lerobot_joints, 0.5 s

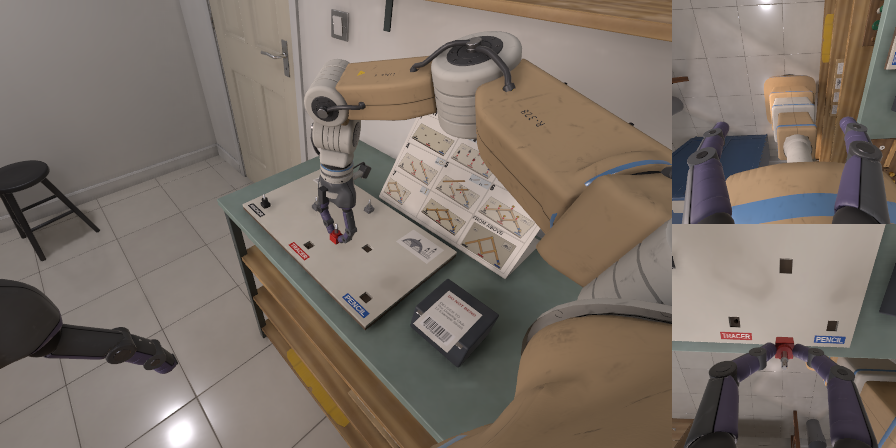R joints 99 36 -115 66 -73 14 -60, 473 -387 141, 1 0 -100, -100 0 -1, 17, tips 0 -16 146, 0 17 146. L joints 128 2 -88 105 -82 37 -74, 280 48 352, 0 0 -100, 0 -100 0, 126, tips 0 75 146, 0 -74 147. Torso joints 577. Base. Head -40 42. Camera 83 -56 633, 56 -48 -67, -64 -77 0
{"right_j1.pos": 98.6, "right_j2.pos": 35.8, "right_j3.pos": -115.3, "right_j4.pos": 65.5, "right_j5.pos": -73.4, "right_j6.pos": 14.0, "right_j7.pos": -59.7, "right_grip.pos": 13, "right_thumb_x.pos": 0.0, "right_thumb_y.pos": -16.4, "right_thumb_z.pos": 145.8, "right_index_x.pos": 0.0, "right_index_y.pos": 16.9, "right_index_z.pos": 146.4, "left_j1.pos": 128.2, "left_j2.pos": 1.8, "left_j3.pos": -88.0, "left_j4.pos": 104.8, "left_j5.pos": -82.0, "left_j6.pos": 37.1, "left_j7.pos": -73.5, "left_grip.pos": 100, "left_thumb_x.pos": 0.0, "left_thumb_y.pos": 74.6, "left_thumb_z.pos": 146.0, "left_index_x.pos": 0.0, "left_index_y.pos": -74.0, "left_index_z.pos": 146.6, "t1.pos": 576.9, "forward.pos": 0.0, "left.pos": 0.0, "turn_left.pos": 0.0, "pan.pos": -40.1, "tilt.pos": 42.1}

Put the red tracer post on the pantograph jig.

{"right_j1.pos": 98.7, "right_j2.pos": 35.9, "right_j3.pos": -115.3, "right_j4.pos": 65.6, "right_j5.pos": -73.4, "right_j6.pos": 13.9, "right_j7.pos": -59.7, "right_grip.pos": 2, "right_thumb_x.pos": 0.0, "right_thumb_y.pos": -6.0, "right_thumb_z.pos": 142.0, "right_index_x.pos": 0.0, "right_index_y.pos": 2.1, "right_index_z.pos": 140.6, "left_j1.pos": 128.3, "left_j2.pos": 1.7, "left_j3.pos": -88.0, "left_j4.pos": 104.8, "left_j5.pos": -82.0, "left_j6.pos": 37.1, "left_j7.pos": -73.5, "left_grip.pos": 100, "left_thumb_x.pos": 0.0, "left_thumb_y.pos": 74.6, "left_thumb_z.pos": 146.0, "left_index_x.pos": 0.0, "left_index_y.pos": -74.0, "left_index_z.pos": 146.6, "t1.pos": 576.9, "forward.pos": 65.9, "left.pos": 0.0, "turn_left.pos": 0.0, "pan.pos": -40.0, "tilt.pos": 42.1}
